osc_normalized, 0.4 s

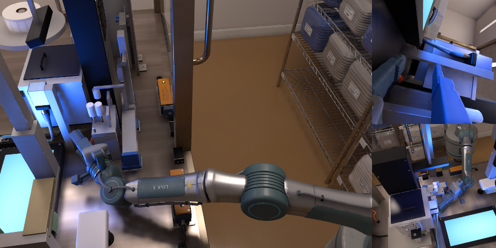R 895 -436 87, 51 -86 3, 0 3 100, 62. Camera 660 264 848, -10 -67 -73, -99 14 0

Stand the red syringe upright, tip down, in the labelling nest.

[-0.007, -0.011, 0.027, 0.002, 0.002, -0.014, -0.37]
